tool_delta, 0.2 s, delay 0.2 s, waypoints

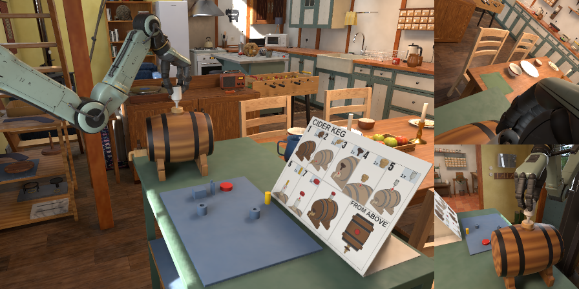R -157 243 1223, -1 100 2, 67 -1 74, 27, tips 19 32 148, 31 78 150, 8 79 150, -14 51 68. Camera 569, 0 36 93, 100 1 0

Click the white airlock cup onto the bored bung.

R500500510501499500486t504536487i497481494m499482493r500500500
